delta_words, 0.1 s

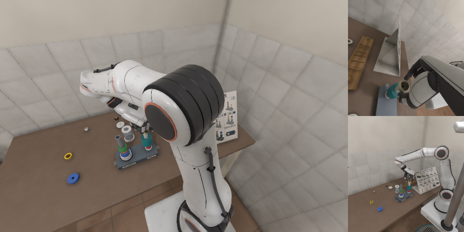R -143 533 435, 0 100 -1, 100 0 -8, 28, tips 21 33 176, 22 101 178, 9 63 91, -14 59 81, -31 59 74. Base. Camera 737, 0 71 70, 100 0 0

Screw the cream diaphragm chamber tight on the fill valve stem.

R up 1 ccw 29 open 1t500499500i500500500m500500509r500499507l501498506 B500500500
